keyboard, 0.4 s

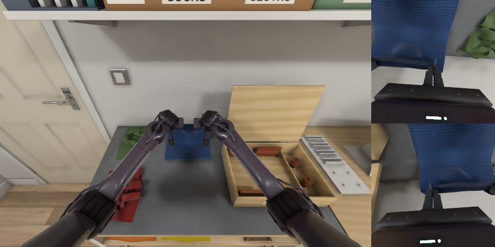R 93 551 591, 0 74 67, -100 0 0, 2. L -65 550 592, 1 74 67, -100 0 1, 2. Base. Head 0 42. Camera 1498, 0 67 74, 100 0 0

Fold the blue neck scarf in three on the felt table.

R> f24 w23 k2 x1 L> f24 w24 k2 x2
